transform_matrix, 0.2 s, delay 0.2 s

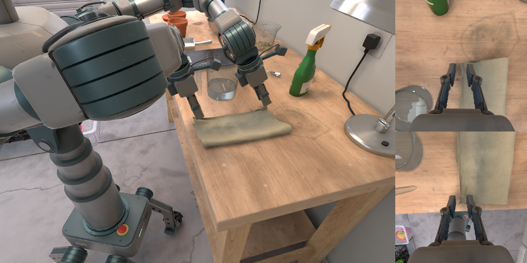R 393 116 927, 29 12 -95, 41 -91 1, 24. L 587 212 930, 44 18 -88, 40 -92 1, 24. Base. Camera 497 -423 1344, -14 73 -67, 98 18 -1
right matrix: 0.865 0.412 0.287 0.393 0.395 -0.911 0.119 0.116 0.311 0.010 -0.951 0.927; gripper: 0.024
left matrix: 0.807 0.400 0.435 0.587 0.359 -0.916 0.177 0.212 0.470 0.013 -0.883 0.930; gripper: 0.024
base: 0.000 0.000 0.000

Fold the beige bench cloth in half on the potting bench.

right matrix: 0.866 0.413 0.281 0.389 0.392 -0.911 0.128 0.120 0.309 0.000 -0.951 0.902; gripper: 0.014
left matrix: 0.807 0.400 0.435 0.599 0.359 -0.917 0.177 0.217 0.469 0.013 -0.883 0.904; gripper: 0.014
